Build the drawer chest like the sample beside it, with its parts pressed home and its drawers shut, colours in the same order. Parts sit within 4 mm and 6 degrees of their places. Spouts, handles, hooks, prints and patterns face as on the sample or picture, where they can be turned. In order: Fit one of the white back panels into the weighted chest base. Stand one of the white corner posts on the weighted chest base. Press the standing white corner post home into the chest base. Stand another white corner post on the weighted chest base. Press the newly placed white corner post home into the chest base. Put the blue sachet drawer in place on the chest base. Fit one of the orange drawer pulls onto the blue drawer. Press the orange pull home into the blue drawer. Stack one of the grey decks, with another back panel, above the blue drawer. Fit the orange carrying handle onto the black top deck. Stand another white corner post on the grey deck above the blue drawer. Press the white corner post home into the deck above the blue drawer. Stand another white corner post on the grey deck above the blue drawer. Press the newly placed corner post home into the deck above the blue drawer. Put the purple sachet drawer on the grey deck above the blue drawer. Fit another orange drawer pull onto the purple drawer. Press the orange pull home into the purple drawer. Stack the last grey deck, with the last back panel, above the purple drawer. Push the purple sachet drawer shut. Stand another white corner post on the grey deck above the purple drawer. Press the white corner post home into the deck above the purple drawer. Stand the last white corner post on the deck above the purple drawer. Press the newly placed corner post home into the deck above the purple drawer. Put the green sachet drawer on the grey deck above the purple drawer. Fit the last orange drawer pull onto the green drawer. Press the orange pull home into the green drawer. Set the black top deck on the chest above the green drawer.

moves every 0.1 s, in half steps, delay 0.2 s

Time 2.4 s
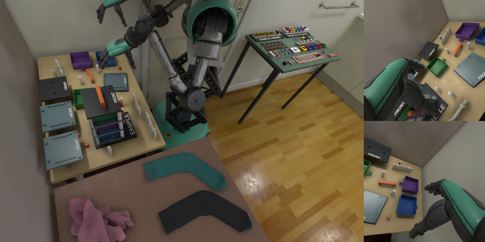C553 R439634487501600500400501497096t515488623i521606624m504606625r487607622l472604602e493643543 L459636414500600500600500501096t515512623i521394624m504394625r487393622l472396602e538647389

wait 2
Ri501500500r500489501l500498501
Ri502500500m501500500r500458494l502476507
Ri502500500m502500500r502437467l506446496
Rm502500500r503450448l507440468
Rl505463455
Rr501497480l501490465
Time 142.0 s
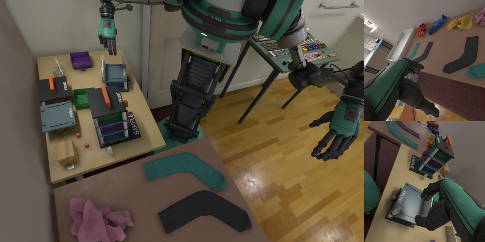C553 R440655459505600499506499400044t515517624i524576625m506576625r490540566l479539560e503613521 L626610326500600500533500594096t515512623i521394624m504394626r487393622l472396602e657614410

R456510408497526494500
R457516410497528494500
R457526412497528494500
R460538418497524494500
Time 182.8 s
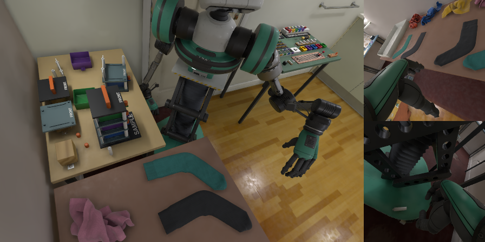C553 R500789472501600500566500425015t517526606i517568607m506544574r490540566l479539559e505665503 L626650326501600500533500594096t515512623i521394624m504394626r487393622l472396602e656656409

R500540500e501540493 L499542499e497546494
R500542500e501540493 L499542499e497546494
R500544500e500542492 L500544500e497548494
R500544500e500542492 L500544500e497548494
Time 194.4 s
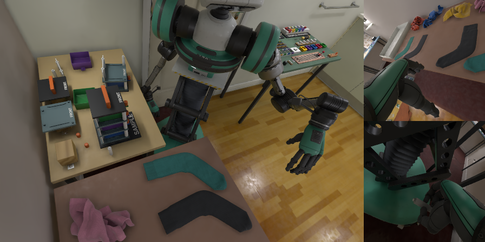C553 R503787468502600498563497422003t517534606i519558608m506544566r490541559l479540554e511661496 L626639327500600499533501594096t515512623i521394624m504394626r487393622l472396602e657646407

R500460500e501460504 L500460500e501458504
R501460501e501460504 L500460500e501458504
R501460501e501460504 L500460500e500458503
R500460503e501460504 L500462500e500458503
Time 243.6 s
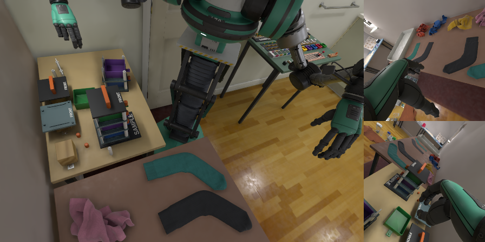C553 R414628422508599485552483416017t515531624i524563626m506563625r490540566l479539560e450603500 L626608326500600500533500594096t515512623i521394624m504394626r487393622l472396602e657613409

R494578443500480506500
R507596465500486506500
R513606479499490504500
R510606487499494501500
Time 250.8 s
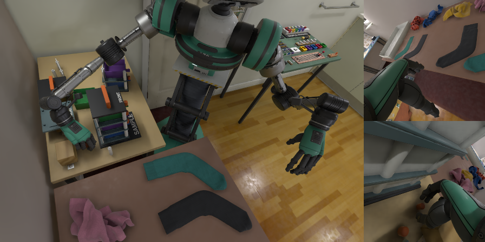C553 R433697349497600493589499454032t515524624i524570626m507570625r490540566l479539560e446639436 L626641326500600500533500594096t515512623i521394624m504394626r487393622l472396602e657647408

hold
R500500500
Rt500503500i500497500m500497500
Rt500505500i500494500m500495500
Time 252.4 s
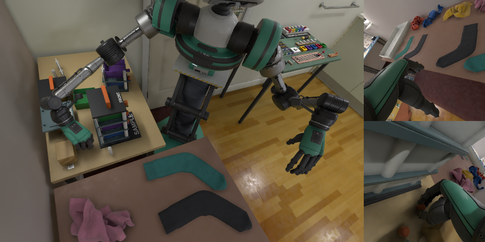C553 R433697349497600493588499453009t515533624i524556626m506557625r490540565l478539559e446639436 L626641326500600500533500594096t515512623i521394624m504394626r487393622l472396602e657647408

Rt501513496i498492498m500493497r500500497
Ri498492497r500500497l500500498
Rr500500497l500500498
R500496500t501514496l500500498
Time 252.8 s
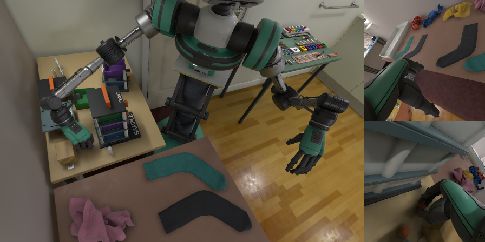C553 R433697349497600493588499453008t515534624i524556626m506557625r490540561l479540555e446639436 L626641326500600500533500594096t515512623i521394624m504394626r487393622l472396602e657647408

R500478500t501515495r500501497l500501498
R500454500i498492497l500501498
R499430501
R497412506499502499500m500492496r499501499l500501499
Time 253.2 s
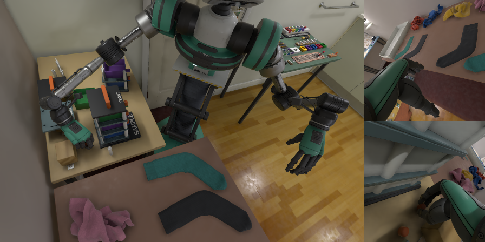C553 R433694349497600493588499453007t515534624i524556625m506557625r491541558l479541553e445638436 L626641326500600500533500594096t515512623i521394624m504394626r487393622l472396602e657647408

R487406521496504499500
R476412541496508499500
R460436565494512497500t502515495r500501499l500500499
R451462584490516496500
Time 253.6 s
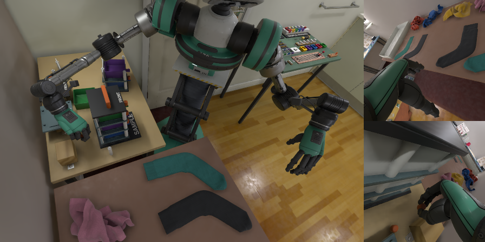C553 R431676352497600491587498451007t515534624i524556625m506557625r490542557l478542551e440634444 L626641326500600500533500594096t515512623i521394624m504394626r487393622l472396602e657647408

R446478593490518496500e475476613
R446482596492518497500e482466612
R449480596493518499500e492462607
R452478596494520500500e503470596
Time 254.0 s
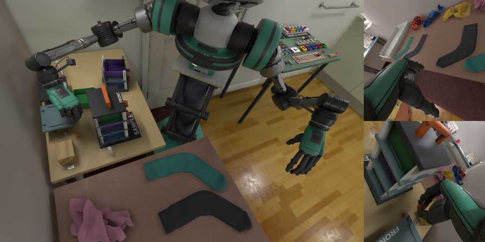C553 R420668370497599484580493441007t515534624i524556625m506557625r490542556l478542551e435629467 L626641326500600500533500594096t515512623i521394624m504394626r487393622l472396602e657647408

R455478596499520501500e516490583
R458476596500520500500
R469478602501520499500
R485482606503522500500
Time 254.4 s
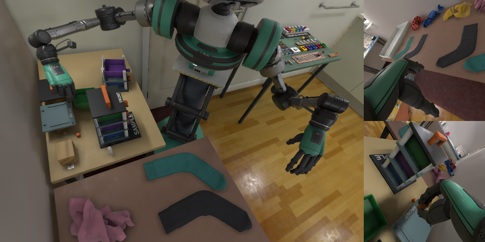C553 R410663391494598481571490430007t515534624i524556625m506557625r490542556l478542551e438627485 L626641326500600500533500594096t515512623i521394624m504394626r487393622l472396602e657647408

R504486609506522500500
R523490607507520501500e565536565
R540496605508518500500e572532564
R551500599510516499500e579530559
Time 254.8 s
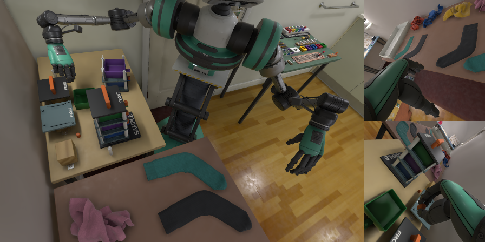C553 R408658413491598483559491420007t515534624i524556625m506557625r490542556l478542551e450635499 L626641326500600500533500594096t515512623i521394624m504394626r487393622l472396602e657647408

R558502595508514497500e584526555
R562504588508514497500
R559504579508512497500
R551504568506510497500
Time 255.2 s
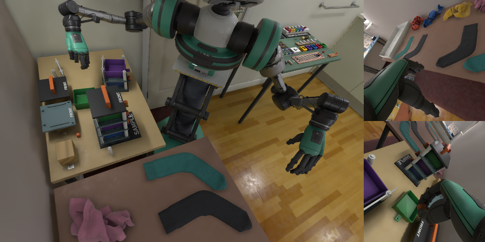C553 R419658434489599489550496413007t515534624i524556625m506557625r490542556l478542551e468641511 L626641326500600500533500594096t515512623i521394624m504394626r487393622l472396602e657647408

R542506554506508497500
R531506540503506497500
R517504523503504497500
hold
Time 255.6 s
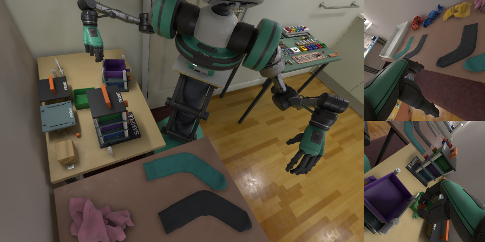C553 R429658448489599493544499410007t515534624i524556625m506557625r490542556l478542551e482643516 L626641326500600500533500594096t515512623i521394624m504394626r487393622l472396602e657647408

hold
hold
hold
hold
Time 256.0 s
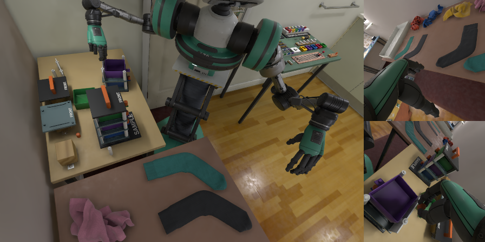C553 R431658449489599494542499409007t515534624i524556625m506557625r490542556l478542551e483643516 L626641326500600500533500594096t515512623i521394624m504394626r487393622l472396602e657647408

R499498496 B500501499
R494498492500498500500 B499502496
R491500486500496500500 B498504493
R490500482500496500500 B497505491
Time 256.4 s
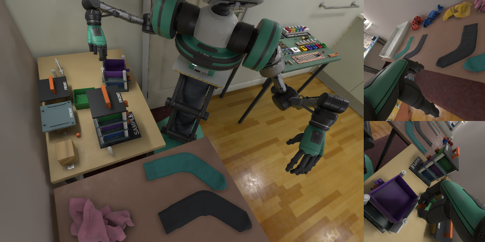C553 R431658449490599494542499409007t515534624i524556625m506557625r490542556l478542551e482643516 L626641326500600500533500594096t515512623i521394624m504394626r487393622l472396602e657647407

R489498477499496501500 B497506489
R484498473499494501500 B497508486
R480500469500494500500 B496509484
R480500463500494500500 B495510482
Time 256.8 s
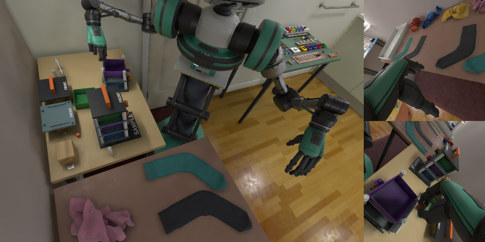C553 R431658449489599494543499410007t515534624i524556625m506557625r490542556l478542551e482642517 L625641325500600500536500593096t515512623i521394624m504394626r487393622l472396602e658647404

R479498462500492500500 B495511480
R476498462500492500500 B495512479
R477498458499492501500 B494513478
R474498455499490501500 B494513477
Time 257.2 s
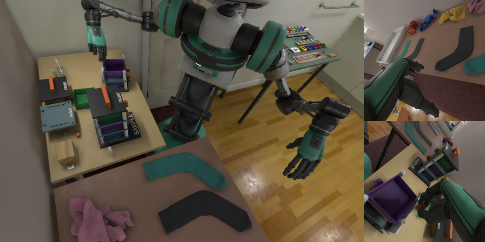C553 R430658449490599494543499410007t515534624i524556625m506557625r490542556l478542551e481641519 L623641321500600500541500591096t515512623i521394624m504394626r487393622l472396602e660647399

R474498455500490500500i499493498r500501500 B494513477
R474498455500490500500e452478483 B494513477
R473500456499492501500 B494513477
R474500458499492501500t501513496i498494498m499493497 B495513477
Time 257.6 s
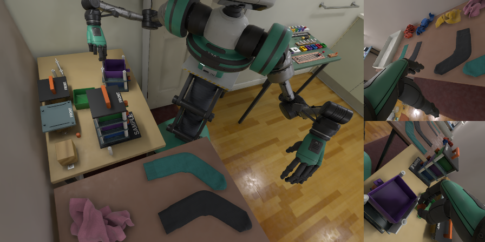C553 R431658449490599494543499410007t515534624i524556626m507557625r490543556l478542551e481637521 L620641317500600500547500588096t515512623i521394624m504394626r487393622l472396602e663647393

R474498458499492501500t501512496m499494497 B495513478
R476498459500492500500t501510497i498495498m500495498 B495512479
R479498462500492500500i499495498m500495498 B495511480
R479500468500492500500t501511497i499494498 B495510482
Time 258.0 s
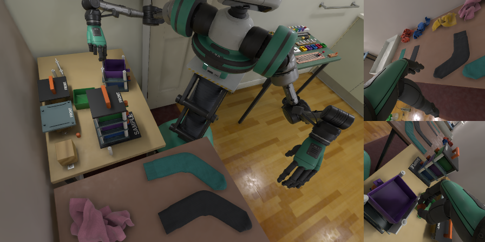C553 R431658448490599494543499409008t515534624i524556626m506557625r490543556l478542551e482633522 L617641314500600500553500585096t515512623i521394624m504394626r487393622l472396602e665647386

R482500473499494501500m500494497 B496509484
R484500476499496501500 B497507486
R487500479500496500500 B497506489
R489500483500496500500 B497505491
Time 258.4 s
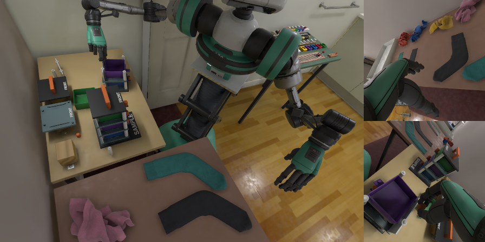C553 R431658449490599494543499409008t515534624i524556626m506557625r490543556l478542551e484629523 L614641311500600500557500582096t515512623i521394624m504394626r487393622l472396602e665647381

R492500489 B498504494
R497498494 B499502496
hold
R499500499
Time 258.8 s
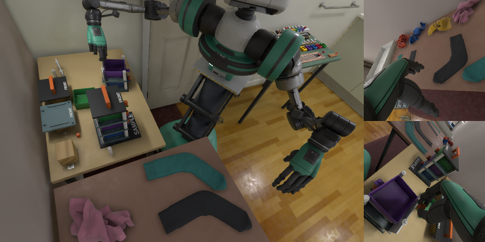C553 R431658449490599494542499409008t515534624i524555626m507557625r490543556l478542551e484627523 L613641310500600500559500580096t515512623i521394624m504394626r487393622l472396602e666647379

hold
R500500500
hold
hold
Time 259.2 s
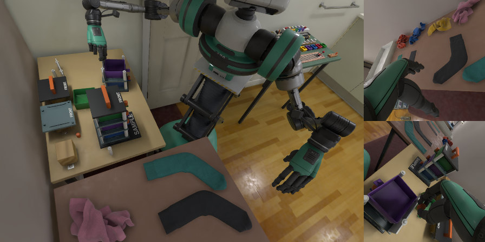C553 R431658449490599494542499409008t515534624i524555626m507557625r490543556l478542551e484627523 L613641310500600500559500580096t515512623i521394624m504394626r487393622l472396602e666647379

hold
R517502506500502500500
R540506511500504500500
R561510518501506499500
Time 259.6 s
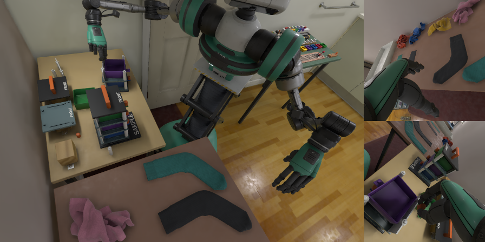C553 R431658449489599494542499409008t515534624i524555626m507557625r490543556l478542551e486628524 L613641310500600500559500580096t515512623i521394624m504394626r487393622l472396602e666647379

R575514524501506499500
R586516527501508499500t501513496
R589518527503508497500t502514495m499493497
R578524518503506497500t502516495i498493498e574520525
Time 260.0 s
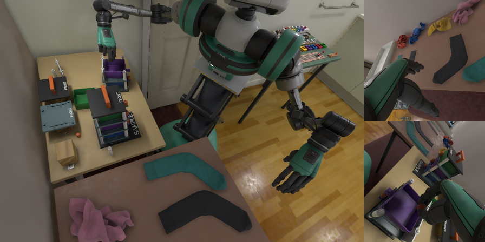C553 R445661453489599495538499407008t515534624i524555626m507557625r490543556l478542551e499637529 L613641310500600500559500580096t515512623i521394624m504394626r487393622l472396602e666647379

R558532510500504497500i498493497
R533538504500502497500i498492497
R510540501m500492496
R500524500
